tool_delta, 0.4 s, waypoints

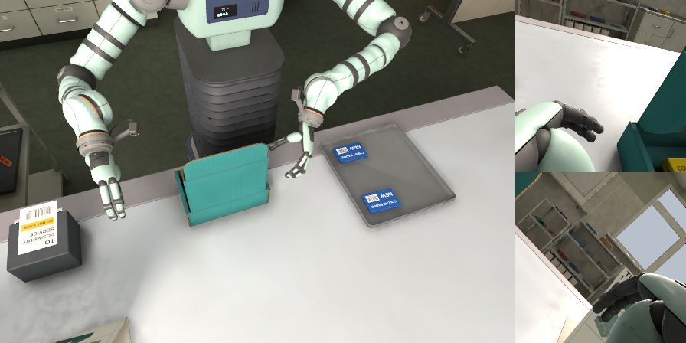R -251 592 342, 18 85 -50, 29 -53 -80, 43, tips 13 12 104, 18 67 105, 3 68 105. L 84 679 536, -78 56 -29, -49 -25 83, 70, tips 12 2 104, 18 -81 105, 3 -81 105. Base. Camera 1541, 3 81 59, 100 -3 0

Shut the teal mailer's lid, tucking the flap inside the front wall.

R510511492501500500501t500500500i500500500m500500500 L506467512492553485499t500500500i500500500m500500500 B500500500
